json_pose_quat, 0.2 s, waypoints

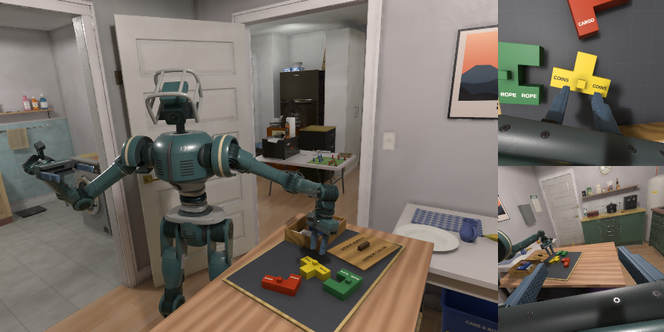R 442 -192 428, 17 98 -7, 98 -17 3, 110. L 224 600 100, 16 -15 -98, -68 -73 0, 36. Base. Camera 1216 635 685, -93 -26 -26, -26 97 -5
{"right": {"position": [0.442, -0.192, 0.428], "rotation": [0.430, -0.552, -0.479, -0.529], "gripper": 0.110}, "left": {"position": [0.224, 0.600, 0.100], "rotation": [0.040, 0.925, -0.363, 0.103], "gripper": 0.036}, "base": [0.000, 0.000, 0.000]}

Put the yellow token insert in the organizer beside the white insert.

{"right": {"position": [0.441, -0.192, 0.427]}, "left": {"position": [0.225, 0.595, 0.080], "rotation": [0.039, 0.926, -0.362, 0.101]}}
